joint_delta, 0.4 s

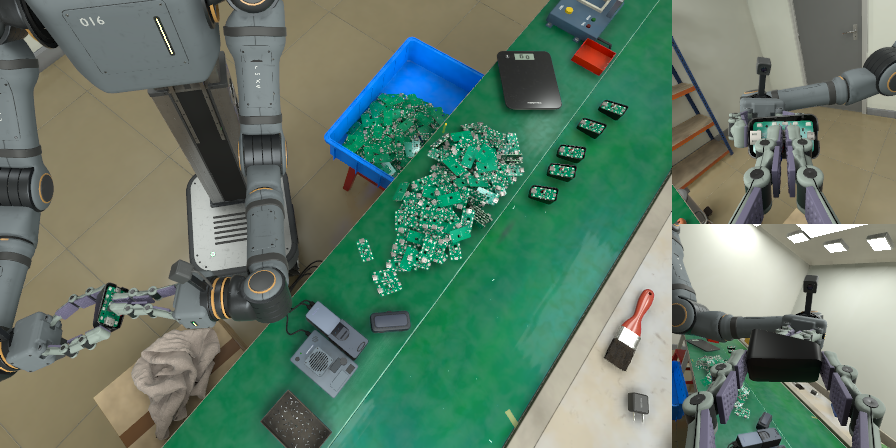R joints 39 11 55 115 -105 -103, 561 -99 412, -18 95 24, 93 8 35, 66. L joints 38 -6 75 80 -99 100, 557 -54 427, -14 -98 -13, -96 16 -21, 2. Torso joints 809. Camera 763 239 1135, -37 7 -93, 17 99 1

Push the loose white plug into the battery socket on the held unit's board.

R499500501499501500490 L499499506501499506498
